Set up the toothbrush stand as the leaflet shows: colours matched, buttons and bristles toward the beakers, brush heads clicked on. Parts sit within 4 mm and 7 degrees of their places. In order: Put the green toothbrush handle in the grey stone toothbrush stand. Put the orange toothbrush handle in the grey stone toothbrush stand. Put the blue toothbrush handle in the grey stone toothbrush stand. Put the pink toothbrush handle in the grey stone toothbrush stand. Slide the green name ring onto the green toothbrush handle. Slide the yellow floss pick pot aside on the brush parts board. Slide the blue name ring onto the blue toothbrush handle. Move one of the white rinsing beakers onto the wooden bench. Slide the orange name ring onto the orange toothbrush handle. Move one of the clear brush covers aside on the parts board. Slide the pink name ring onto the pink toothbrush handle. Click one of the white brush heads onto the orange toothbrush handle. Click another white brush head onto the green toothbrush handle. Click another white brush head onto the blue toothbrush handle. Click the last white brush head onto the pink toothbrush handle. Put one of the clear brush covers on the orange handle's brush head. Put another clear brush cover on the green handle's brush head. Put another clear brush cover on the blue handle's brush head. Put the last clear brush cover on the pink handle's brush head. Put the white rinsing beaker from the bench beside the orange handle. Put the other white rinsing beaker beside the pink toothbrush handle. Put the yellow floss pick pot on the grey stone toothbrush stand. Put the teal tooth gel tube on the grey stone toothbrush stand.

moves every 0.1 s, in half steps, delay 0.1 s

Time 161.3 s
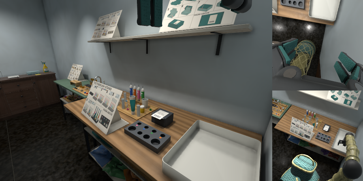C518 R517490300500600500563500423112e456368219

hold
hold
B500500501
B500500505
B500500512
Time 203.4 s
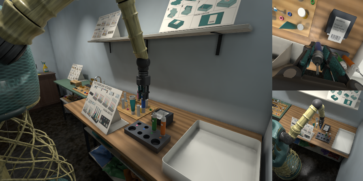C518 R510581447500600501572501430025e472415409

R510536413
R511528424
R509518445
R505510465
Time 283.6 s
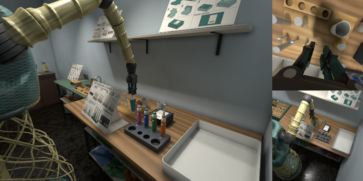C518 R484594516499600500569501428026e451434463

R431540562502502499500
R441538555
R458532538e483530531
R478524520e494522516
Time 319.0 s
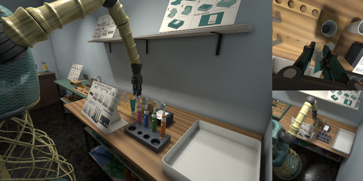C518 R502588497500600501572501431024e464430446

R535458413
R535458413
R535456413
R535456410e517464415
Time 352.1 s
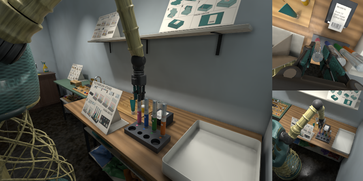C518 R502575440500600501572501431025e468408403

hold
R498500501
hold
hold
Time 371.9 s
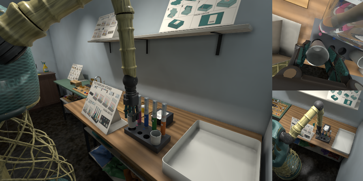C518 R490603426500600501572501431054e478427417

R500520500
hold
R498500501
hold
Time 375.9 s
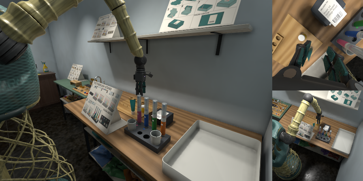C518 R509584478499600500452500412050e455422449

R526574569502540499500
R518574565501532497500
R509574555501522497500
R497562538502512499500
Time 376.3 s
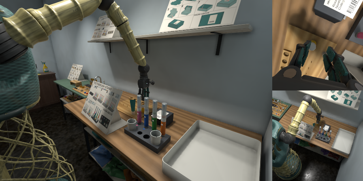C518 R512598491500600500434499425050e455440463

R493542522
R494524509
hold
hold
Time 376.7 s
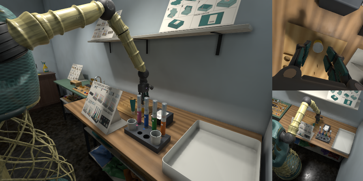C518 R511606495500600500431500428050e456446466

hold
R501518497
R501536497
R499544498
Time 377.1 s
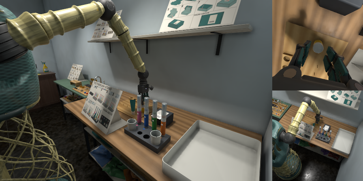C518 R511609495500600500431500427050e457449466

R498540501
R497530499
R500518500
R500508500
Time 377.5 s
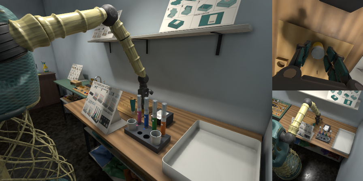C518 R511617495500600500431500427050e459454467

hold
R498500501500500500460
R498498501500500500460
R498498501500500500460
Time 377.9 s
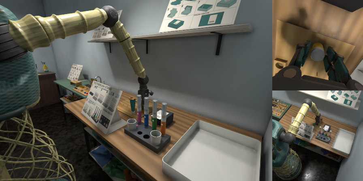C518 R511618495500600500431500427036e459455467

R500498500500500500465
hold
hold
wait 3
R498480490
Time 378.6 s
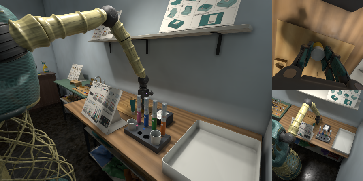C518 R511618495500600500431500427035e459455467

R496458476500502500500
R490440454
R482434432
R474432423
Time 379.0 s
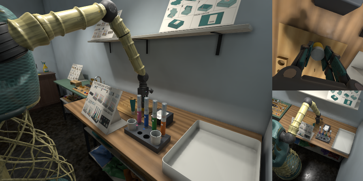C518 R510608488500600501431501428035e459441461

R468434422
R475432422
R481430423
R473436419
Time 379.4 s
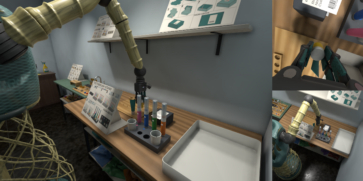C518 R505593471500600501431501428035e457424448

R459448416
R443464421
R432478423
R428488421
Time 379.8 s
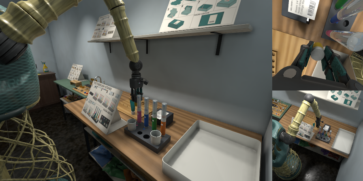C518 R493582451500600501431501428035e455411436

R431496421
R447504420
R469512417
R505522423
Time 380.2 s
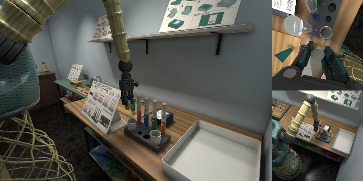C518 R482582435500600501431501428035e459407424

R540530431
R566538437
R576542440
R573546440499498498500
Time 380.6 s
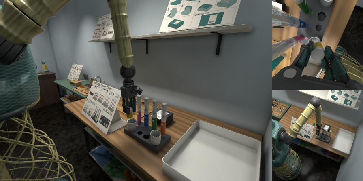C518 R492590420499600501431500428035e471415413

R568550441
R562552450
R556550461
R542538476
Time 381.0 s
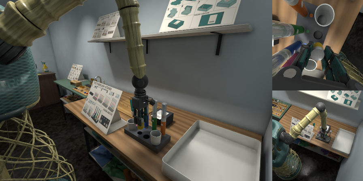C518 R507601408500600500431500427035e482427404

R526522489
R511508498
hold
hold
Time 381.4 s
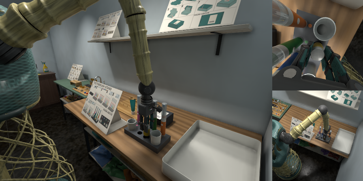C518 R512606406500600500431500427035e484431403

hold
R498516501
R498530501
R500528500
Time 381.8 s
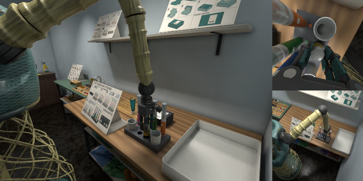C518 R512609406500600500431500427035e486434403

R501518502
R498508501
hold
hold
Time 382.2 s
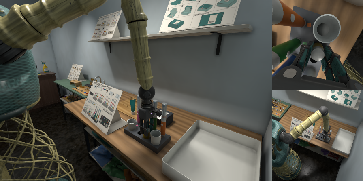C518 R512612406500600500431500427035e487436403

hold
R500514500
R500526500
R500526500
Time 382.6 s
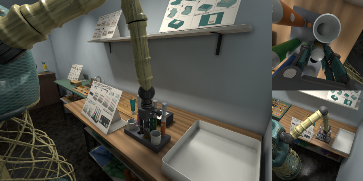C518 R512615406500600500431500427035e488439403

R498520501
R498510501
hold
hold
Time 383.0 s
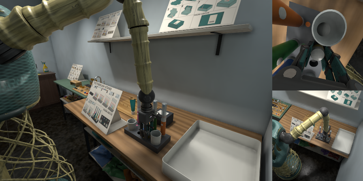C518 R512617406500600500431500427035e489441403

R498502501500500500515
hold
hold
hold
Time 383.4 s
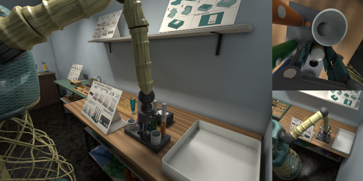C518 R512618406500600500431500427050e490441403

R497494499
R496476501
R491454504
R470436516500494500500
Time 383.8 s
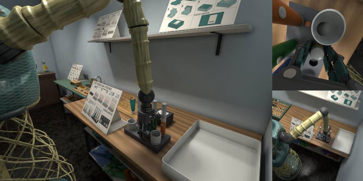C518 R511613406500600500431501427050e487436403

R446430528500488500500
R433428537500484500500
R430430543498482501482
R432432549498480501500
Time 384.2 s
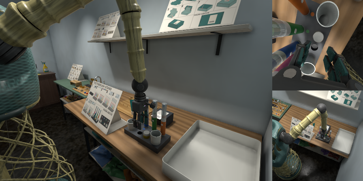C518 R500599412501600501438501421050e477421409

R434434553498480501500
R439428552501480502500
R448422551501478502500e429430520
R464416549500476500500e424428514
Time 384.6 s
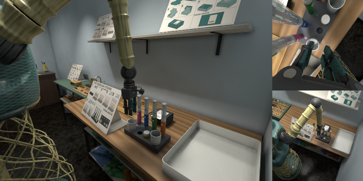C518 R485581424501600501453501412032e462405416

R484412550498474501500
R510422561499474503500
R531438573499476503500
R546458585500478500500
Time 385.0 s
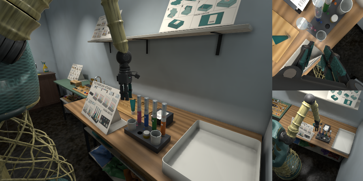C518 R486564438500600500471500404032e448394418

R548478594500480500500
R535502597500480500500
R523524596500478500500
R508546592502478499500
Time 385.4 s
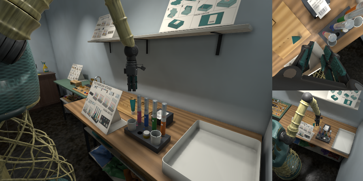C518 R493563456500600500485500401032e448399429

R495562584502480499500
R489572578502480499500
R489574576503478501500
R492572566503478501500
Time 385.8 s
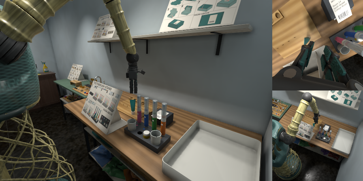C518 R492577474500600499501499400032e452412443

R494564555502482499500
R492548537502490499500
R488530518
R489514505
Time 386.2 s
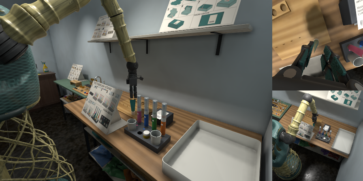C518 R491589485500600500512500401032e454422451

R496504501
hold
hold
hold
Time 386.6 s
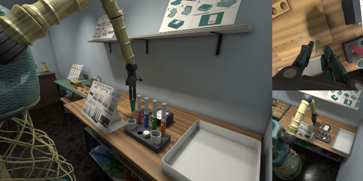C518 R490591485500600500512500401032e454423451

R499518498
R499536498
R500546500
R501542502
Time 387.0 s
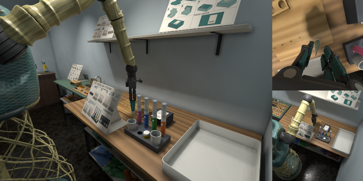C518 R490596485500600500512500401032e457428453

R498532501
R497518499
R497508499
R500502500
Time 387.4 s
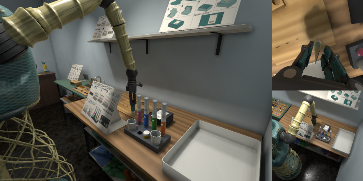C518 R489602485500600500512500401032e458432455

hold
R500498500500500500468
hold
hold
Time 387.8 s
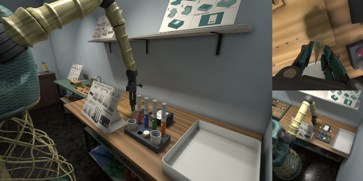C518 R490602485500600500512500401018e458432455

hold
hold
hold
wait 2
R506476501
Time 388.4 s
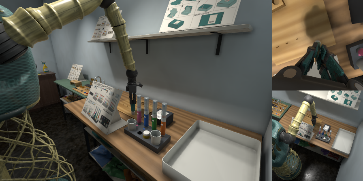C518 R490602485500600500512500401011e458432455

R516450506
R540430512500508500500
R558422513500516500500e495462472
R559420505500520500500e494460467
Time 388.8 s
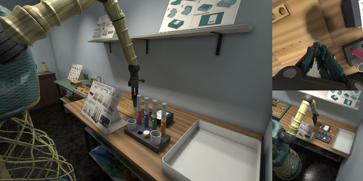C518 R499586488500600501504501400011e457424450

R548422489500522500500e487456467
R519430460500522500500e484448463
R489440435499518498500e479440456
R470456414499514498500e479442452
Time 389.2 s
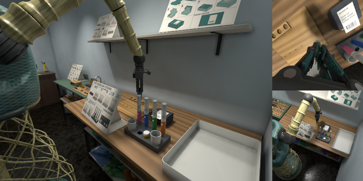C518 R503573479500600501490501400011e453412441

R460470404498512501500e483448451
R458480400498510501500
R455488400498508501500
R452492399498508501500
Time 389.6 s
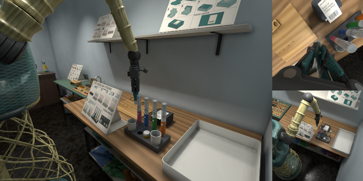C518 R494568458501600501482501402011e450401429

R452492399498508501500
R453494401498506501500
R455496400500506500500
R457496399498508501500
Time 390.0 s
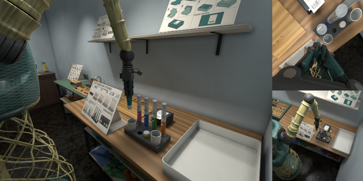C518 R484567435501600501477501403011e450395416

R456496397498508501500
R457496399498506501500
R459496399498508501500
R469496402497510499500
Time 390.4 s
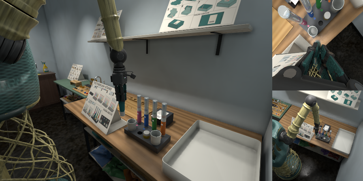C518 R474566410500600501470501405011e451391402

R479496410497512499500
R502494436498512501500
R525492466498514501500
R553492502497516499500
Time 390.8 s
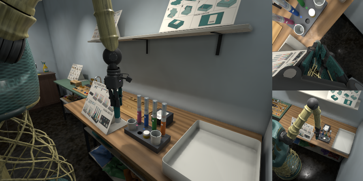C518 R476565398500600501461500408011e451389392

R573496535499516498500
R584508554500518500500
R584524558500522500500
R573550549502526499500
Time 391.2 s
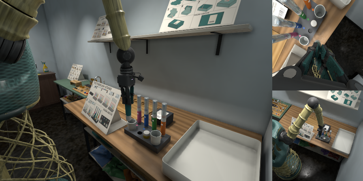C518 R494568410499600500447499415011e456395401

R558574538502528499500
R540586523501528497500
R525584515501526497500
R510564508502516499500
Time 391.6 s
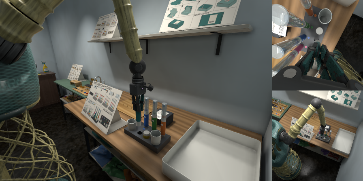C518 R502587414500600500431499427011e469411410

R504540502
R499516498
R497504499
R498498501
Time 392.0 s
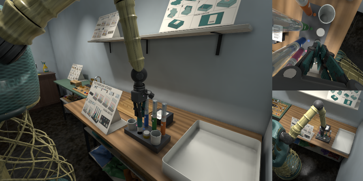C518 R502590414500600500431500428011e473416409

hold
R500502500
R499514498500498500500
R497526499500496500500
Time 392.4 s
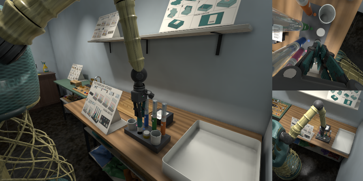C518 R502592414500600500431500427011e474417409

R498526501
R500520500499498498500
hold
R498500501
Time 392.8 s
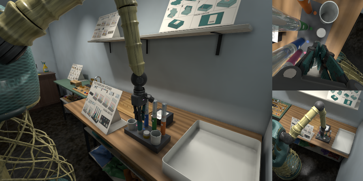C518 R503596414500600500433500426011e476421410

hold
hold
R500512500
R500526500
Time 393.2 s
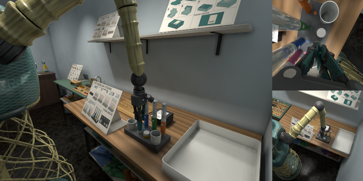C518 R503597414500600500433500426011e477422410

R498528501
R498520501
R498510501
hold
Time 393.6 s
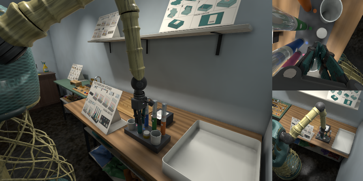C518 R503602415500600500433500426011e479426411

hold
R499502498
R499502498501500502522
hold
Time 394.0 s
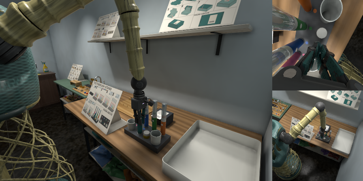C518 R503602414500600500433500426011e480426410

hold
hold
R498494501
R500474500
